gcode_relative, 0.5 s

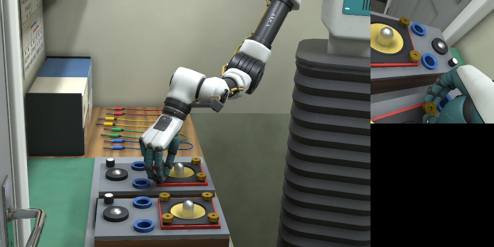R 562 -420 131, 0 1 -100, 92 -39 0, 14, tips 12 32 124, 23 60 124, 7 62 126, -10 40 59, -21 40 53. Base. Camera 1743 -96 697, -92 -21 -34, -24 97 4

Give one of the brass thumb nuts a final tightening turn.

G91 G1 X1.1 Y-0.7 Z-0.2 A0.0 B0.1 C-36.6 S0.0
M100 (thumb) 1.2 2.0 -1.1
M100 (middle) 0.0 -1.5 -0.8
M100 (ring) -0.9 1.6 -1.7
M100 (little) -0.6 1.8 -2.1
